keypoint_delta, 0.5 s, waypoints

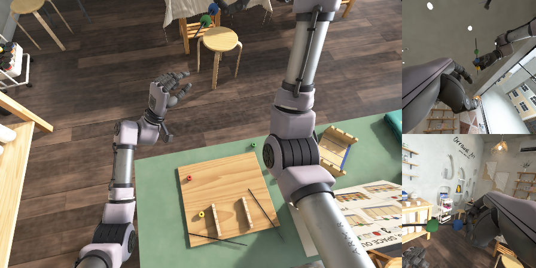R 34 273 462, -66 75 7, -46 -48 74, 0, tips 15 39 108, 21 51 109, 5 44 68, -12 41 59, -27 39 54. L -47 462 401, 76 -9 65, 16 98 -6, 23, tips 15 -20 124, 23 -73 126, 5 -44 74, -11 -40 66, -27 -38 59. Base. Head 0 65. Camera 806, 0 90 43, 100 0 0

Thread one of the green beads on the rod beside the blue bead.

R500500500t502506497i500497499m500500500r500500500l500500500 L501500500500505500498496500t500500500i500500500m500500500r500500500l500500499 B501501501
